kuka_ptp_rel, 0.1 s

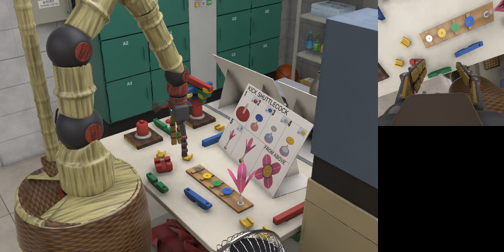R joints -22 3 36 114 -2 28 36, 410 151 166, 0 -2 -100, -20 -98 2, 86. Torso joints 289. Base. Camera -177 -1082 983, 40 79 -47, 88 -47 -3

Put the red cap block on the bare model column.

PTP_REL {A1 -2.82, A2 1.71, A3 0.43, A4 -1.34, A5 -0.16, A6 -0.67, A7 3.55}
